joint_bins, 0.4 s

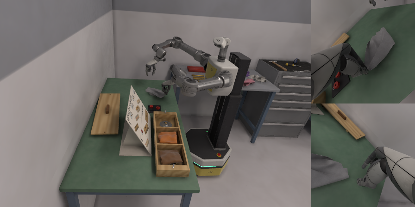R joints 90 71 -80 102 -100 57 -139, 640 -196 148, 0 0 -100, 96 27 0, 22, tips 14 25 134, 16 78 136, 7 47 80, -11 43 71. L joints 82 51 -70 123 -123 79 -104, 515 45 70, 0 0 -100, -96 28 0, 0, tips 17 -43 136, 19 -54 135, 7 -49 67, -11 -47 60. Torso joints 610. Base. Camera 814 1566 866, -12 -85 -51, -99 10 7

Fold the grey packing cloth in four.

128 119 129 125 128 128 128 53 128 128 128 128 128 128 128 128 128 128 128 128 127 136 129 131 127 143 149 0 128 128 128 128 128 128 128 128 128 128 128 128 128 128 128 128
